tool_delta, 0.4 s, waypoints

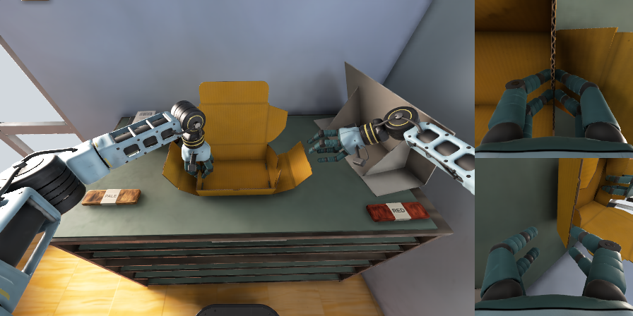R 261 448 435, -69 68 24, -70 -71 -3, 47, tips 19 -32 131, 19 32 131, -19 32 131, -19 -32 131. L -124 511 399, 0 100 0, -100 0 -2, 0, tips 18 6 130, 19 -8 131, -19 -7 131, -19 7 131. Base. Head 0 48. Camera 1364, 0 74 67, 100 0 0

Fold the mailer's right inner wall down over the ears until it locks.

R508517533503500499501t500500500i500500500m500500500r500500500 L500500500500499501500t500493497i500513494m500512494r500488494 B500499500
